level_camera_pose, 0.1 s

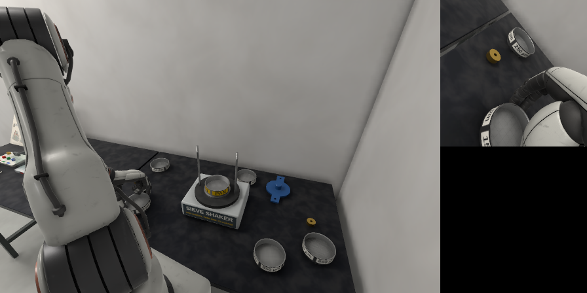R -362 636 637, 20 98 -8, 31 1 95, 102, tips 22 5 177, 34 129 178, 9 128 178, -14 57 93, -30 56 84. Base. Camera 671, 0 50 87, 100 0 0
R410659409520598492531501595102t500500500i500500500m500500500r500500500l500500500 B500500500

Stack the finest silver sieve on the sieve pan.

R410659409520598493531501595081t500506500i500494500m500495500r500500501l500500501
